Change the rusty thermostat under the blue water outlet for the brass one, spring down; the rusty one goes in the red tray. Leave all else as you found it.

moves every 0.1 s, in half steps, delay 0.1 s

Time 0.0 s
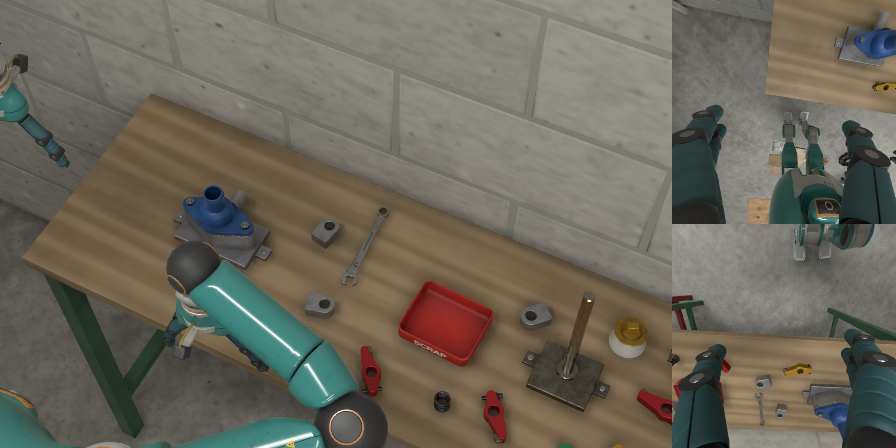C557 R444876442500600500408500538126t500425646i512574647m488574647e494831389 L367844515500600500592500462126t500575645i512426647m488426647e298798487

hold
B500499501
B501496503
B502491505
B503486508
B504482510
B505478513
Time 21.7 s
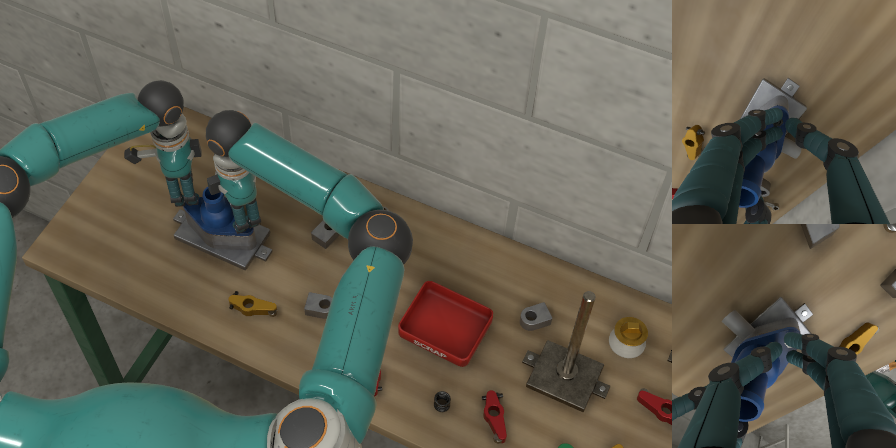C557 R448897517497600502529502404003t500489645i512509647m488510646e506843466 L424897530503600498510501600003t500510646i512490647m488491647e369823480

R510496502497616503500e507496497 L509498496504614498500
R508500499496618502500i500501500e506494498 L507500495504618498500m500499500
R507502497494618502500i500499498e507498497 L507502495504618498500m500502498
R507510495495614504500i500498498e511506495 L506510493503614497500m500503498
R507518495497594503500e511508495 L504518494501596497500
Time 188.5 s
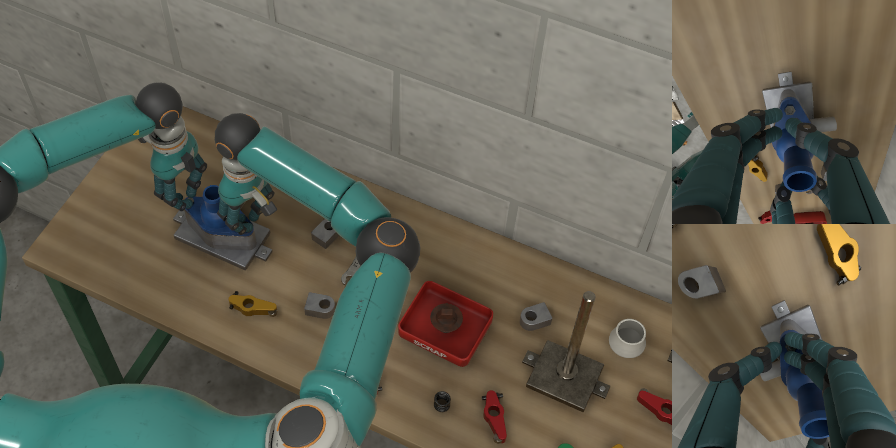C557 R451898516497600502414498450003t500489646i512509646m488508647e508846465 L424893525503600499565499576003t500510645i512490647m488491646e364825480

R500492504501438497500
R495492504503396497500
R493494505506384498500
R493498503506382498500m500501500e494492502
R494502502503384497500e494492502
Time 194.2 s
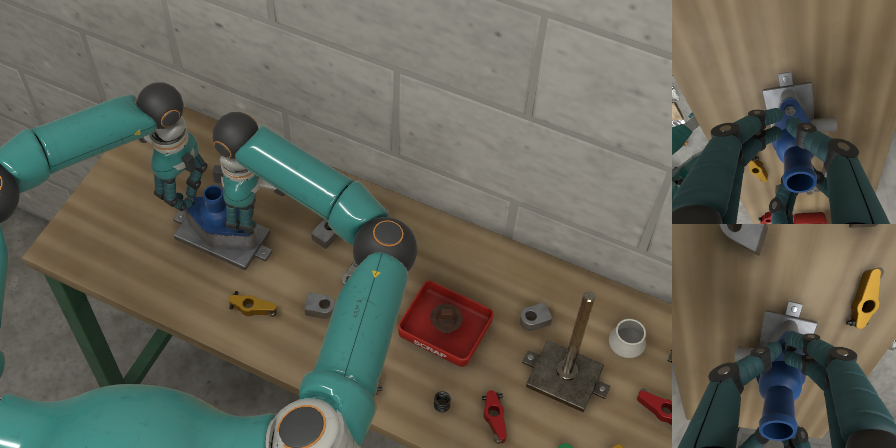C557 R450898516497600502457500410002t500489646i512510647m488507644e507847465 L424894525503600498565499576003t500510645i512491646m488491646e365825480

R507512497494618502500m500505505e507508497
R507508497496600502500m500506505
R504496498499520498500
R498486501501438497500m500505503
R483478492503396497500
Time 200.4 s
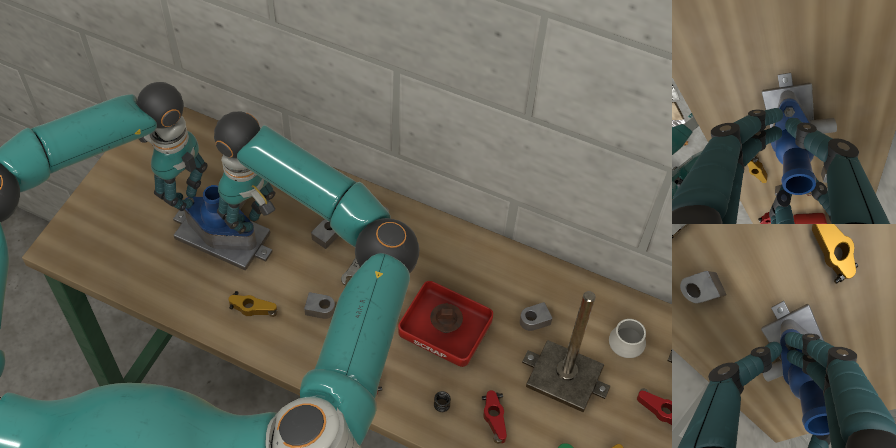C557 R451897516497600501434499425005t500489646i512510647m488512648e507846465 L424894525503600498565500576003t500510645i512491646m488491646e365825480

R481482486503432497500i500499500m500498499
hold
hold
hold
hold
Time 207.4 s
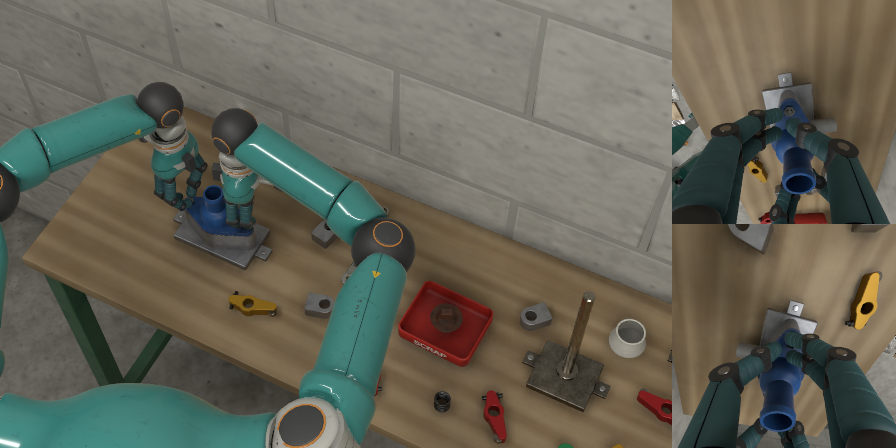C557 R450898517497600502483501401003t500489646i512509647m488508646e506848465 L424894525503600498565500576003t500510645i512491646m488491646e365825479

R504514498497534499500i500501500e504500498
R504512498497540499500m500504502
R504510498498540501500m500505502
R504498498498526501500i500503502
R501484497500508500500i500504502m500506503
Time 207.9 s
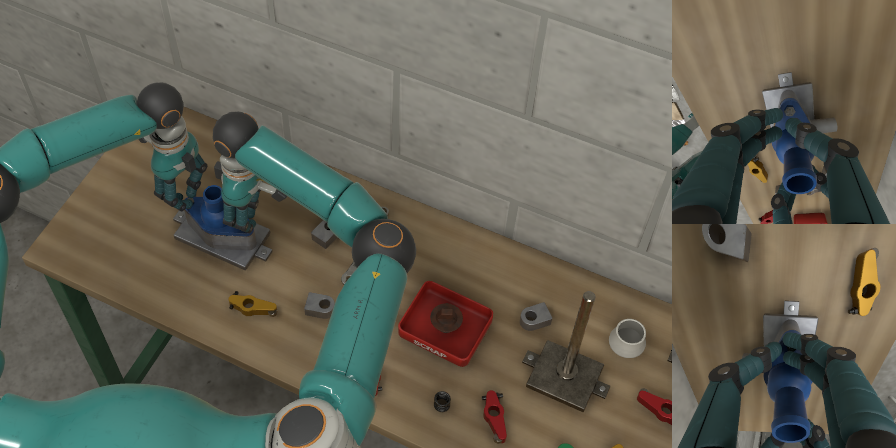C557 R450899517497600502456500410001t500489646i512507645m488507645e507848465 L424894525503600498565500576003t500510645i512491646m488491646e365825480

R490472487501484497500i500504502
R480468478502470499500i500501500m500502501
R484482483500478500500i500499499m500499499
Rm500498499
hold
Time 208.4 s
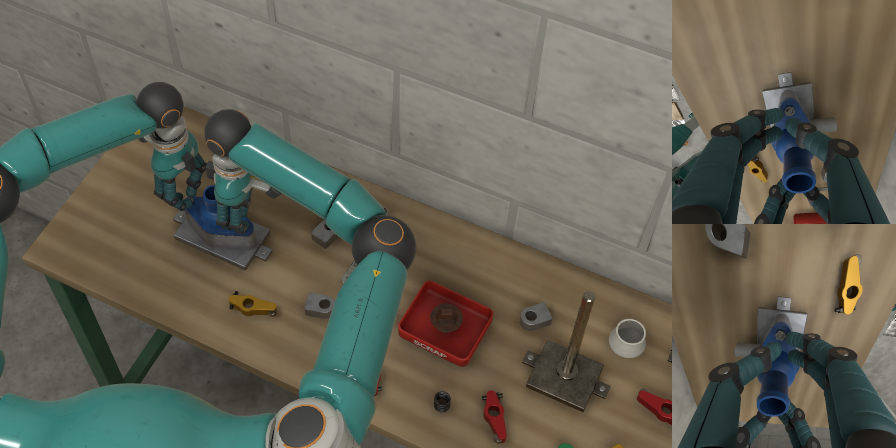C557 R448893514497600502468501405005t500489646i512510647m488511647e507846466 L424893525503600498565499576003t500510645i512491646m488491646e365825480

R500500500500500500500
hold
hold
hold
R506494498t500492500i500509501m500508500 L496496502t500509500i500491500m500491500
R510486493t500483500i500517501m500516500 L491488504t500517500i500483500m500483500
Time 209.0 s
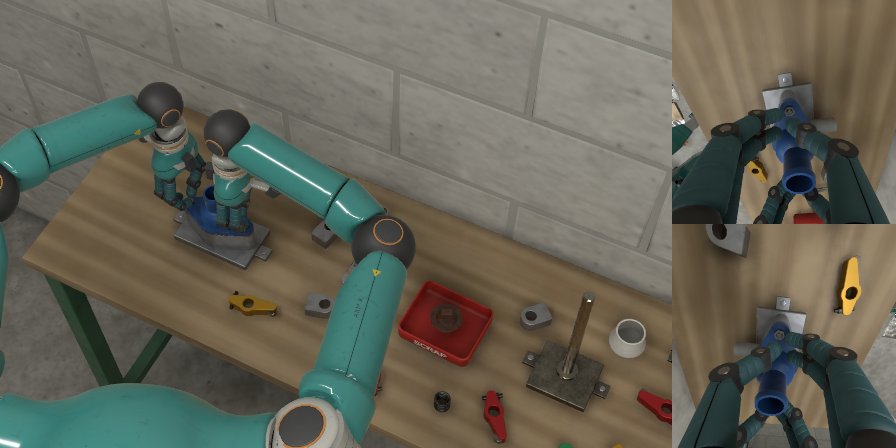C557 R448893514497600502469501405004t500489646i512510646m488510647e507845465 L424894525503600498565500576003t500511645i512490646m488491646e365825480

R519474483500502500500t500477500i500524500m500524500 L483476507t500524500i500476500m500476500
R526464474t500479500i500521500m500521500 L476468506500498500500t500521500i500479500m500478500
R531454456499506498500 L465458495500494500500i500486500m500486500
R536448437498510496500 L458450483500490500500
R537446419499514498500e560458468 L452444468501486502500
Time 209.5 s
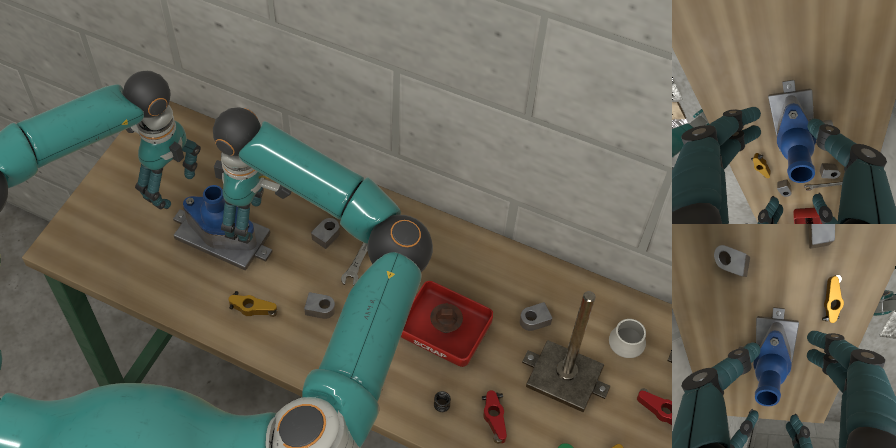C557 R454884506498600502465501406057t500462646i512536647m488536647e517841462 L417885526503600499563499578057t500538646i512464646m488464646e357819478

R536450411497516499500e559448464 L449446457502484504500
R533454414495516498500e552452463 L453450455500484504500
R527462426495514498500e536470472 L459458459499484503500
R519470448497510499500e524480479 L470468471501488502500
R512486467497506499500 L481484480499494503500
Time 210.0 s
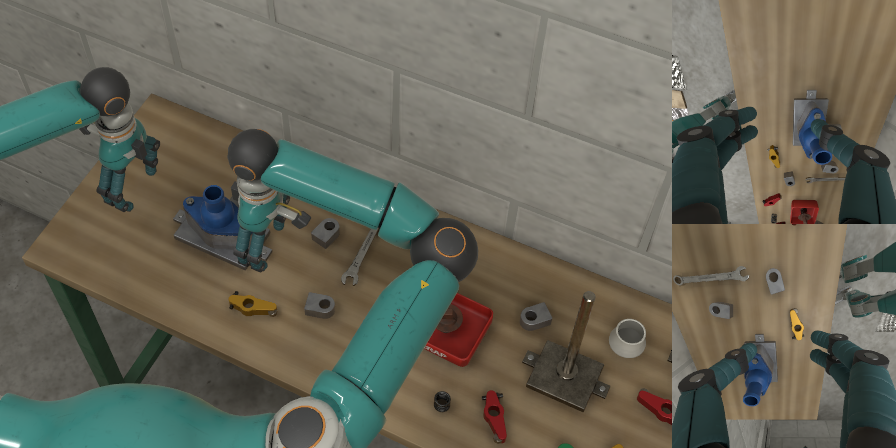C557 R463871484500600501453501412060t500461646i512537647m488537647e529831453 L405872515501600500551499586060t500539646i512462646m488463646e343810471

R506490484497504499500 L492488492
hold
hold
hold
hold
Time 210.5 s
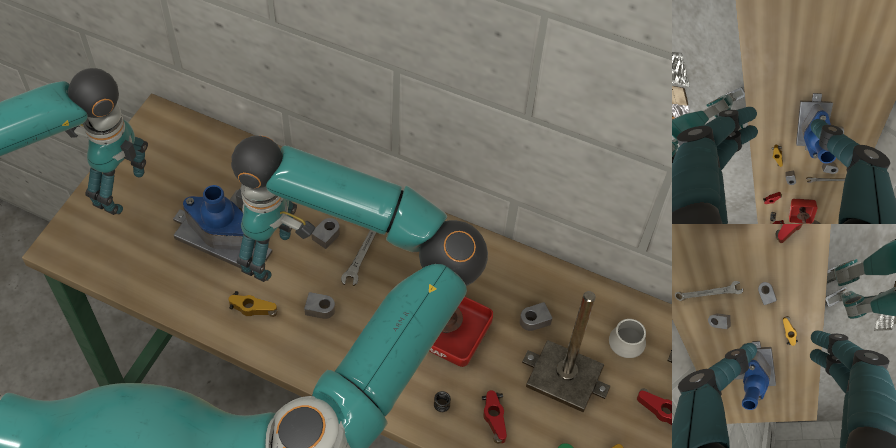C557 R464870481500600500451500413060t500461646i512537647m488537647e530830452 L403870513500600500549500587060t500539646i512462646m488462646e342809470

hold
hold
hold
hold
hold
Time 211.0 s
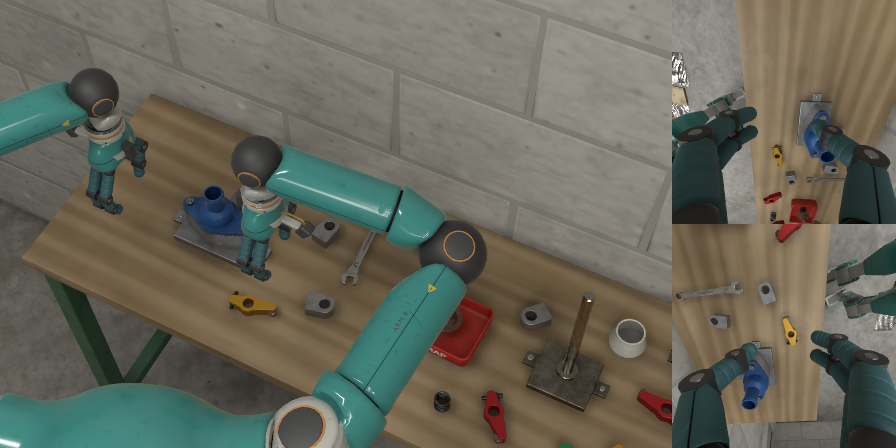C557 R464870481500600500451500413060t500461646i512537647m488537647e530830452 L403870513500600500549500587060t500539646i512462646m488462646e342809470

hold
hold
hold
hold
hold
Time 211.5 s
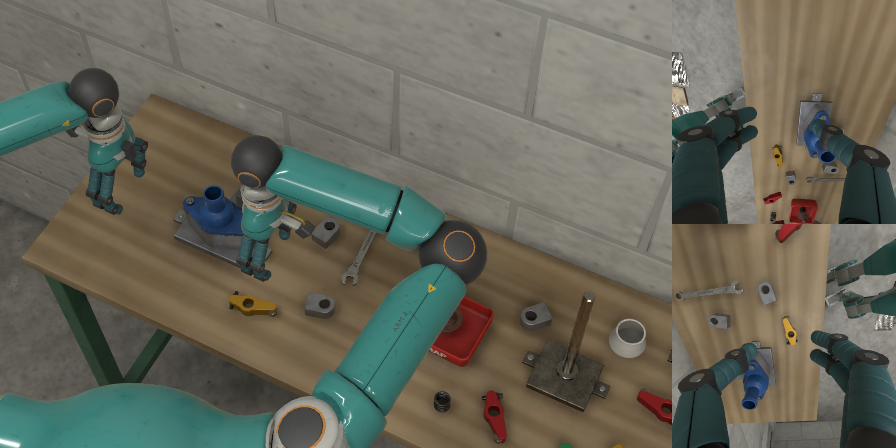C557 R464870481500600500451500413060t500461646i512537647m488537647e530830452 L403870513500600500549500587060t500539646i512462646m488462646e342809470

done
